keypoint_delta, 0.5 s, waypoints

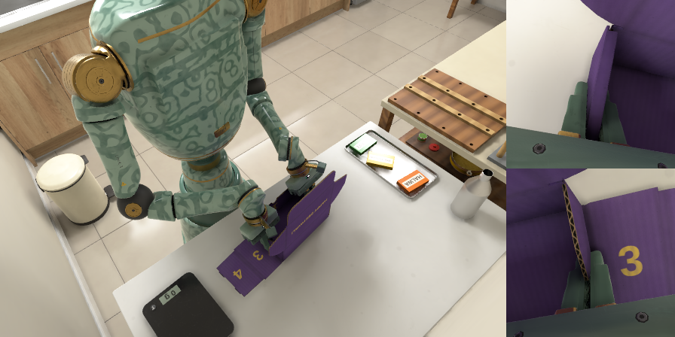R -24 981 503, 22 95 -21, -71 1 -71, 3. L 133 968 641, 40 82 -40, -71 0 -71, 9. Base. Camera 1001, -6 77 63, 100 7 0

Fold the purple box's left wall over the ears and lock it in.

R499510501496499497503499503 L502500501511493498504493491 B500500500
